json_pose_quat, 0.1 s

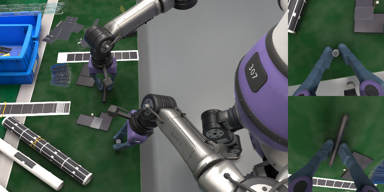R 634 -68 764, 0 0 -100, 100 0 0, 13. L 578 161 774, 50 0 -87, 0 -100 0, 13. Camera 546 536 1504, -5 -60 -80, -100 3 4
{"right": {"position": [0.634, -0.068, 0.764], "rotation": [0.000, -0.708, -0.707, 0.000], "gripper": 0.013}, "left": {"position": [0.578, 0.161, 0.774], "rotation": [0.000, 0.966, 0.001, 0.260], "gripper": 0.013}}

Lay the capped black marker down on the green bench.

{"right": {"gripper": 0.010}, "left": {"position": [0.578, 0.161, 0.776], "gripper": 0.010}}
